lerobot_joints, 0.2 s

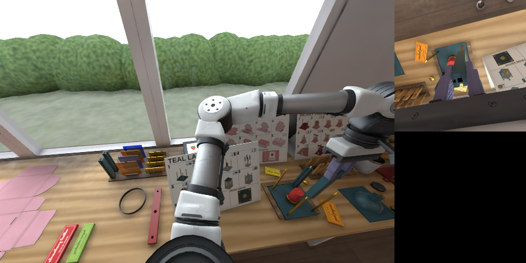R joints 12 108 76 97 62 98 66, 426 -438 333, -15 0 -99, 0 100 0, 20. Torso joints 671. Base. Head -7 39. Camera 255 -11 674, 77 -9 -63, -12 -99 0
{"j1.pos": 11.6, "j2.pos": 108.3, "j3.pos": 75.8, "j4.pos": 97.2, "j5.pos": 62.0, "j6.pos": 97.6, "j7.pos": 65.9, "grip.pos": 18, "t1.pos": 671.4, "forward.pos": 0.0, "left.pos": 0.0, "turn_left.pos": 0.0, "pan.pos": -7.0, "tilt.pos": 38.9}

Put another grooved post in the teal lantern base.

{"j1.pos": 11.7, "j2.pos": 107.7, "j3.pos": 76.5, "j4.pos": 97.7, "j5.pos": 62.6, "j6.pos": 96.9, "j7.pos": 65.8, "grip.pos": 0, "t1.pos": 671.4, "forward.pos": 0.0, "left.pos": 0.1, "turn_left.pos": 0.0, "pan.pos": -7.1, "tilt.pos": 38.9}
